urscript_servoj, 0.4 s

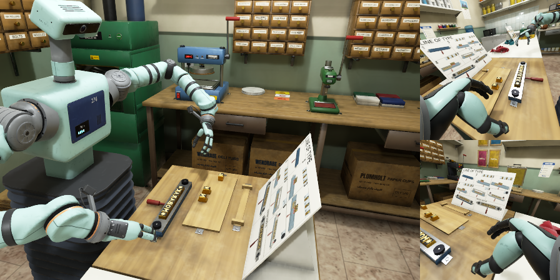R joints -2 72 -3 122 98 -50 45, 395 -277 120, -5 61 -79, 100 9 0, 60, tips 12 3 104, 19 75 105, 6 76 105. L joints 63 89 -80 108 155 -46 -20, 395 251 118, -37 -41 -83, -74 67 0, 60, tips 13 -3 104, 20 -76 106, 5 -76 105. Torso joints 293. Base. Camera 705 -784 631, -23 89 -40, 97 25 1
servoj([-0.0369, 1.2486, -0.0501, 2.1326, 1.7153, -0.8667, 0.7865]) # right
rq_move(66) # right
set_thumb([0.012, 0.003, 0.104]) # right
set_index([0.019, 0.075, 0.105]) # right
set_middle([0.006, 0.076, 0.105]) # right
servoj([1.0991, 1.5472, -1.3963, 1.8933, 2.7083, -0.7976, -0.3515]) # left
rq_move(66) # left
set_thumb([0.013, -0.003, 0.104]) # left
set_index([0.020, -0.076, 0.106]) # left
set_middle([0.005, -0.076, 0.105]) # left
set_torso([0.293])
set_base([0.000, 0.000, 0.0000])

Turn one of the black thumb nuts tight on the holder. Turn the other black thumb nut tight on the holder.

servoj([-0.0329, 1.2481, -0.0534, 2.1305, 1.7138, -0.8683, 0.7884]) # right
rq_move(65) # right
set_index([0.020, 0.075, 0.105]) # right
set_middle([0.006, 0.075, 0.105]) # right
servoj([1.0140, 1.6809, -1.4008, 2.0297, 2.6722, -0.4539, -0.2703]) # left
set_thumb([0.013, -0.004, 0.104]) # left
set_index([0.020, -0.075, 0.106]) # left
set_middle([0.005, -0.075, 0.105]) # left
set_base([0.000, 0.000, 0.0001])
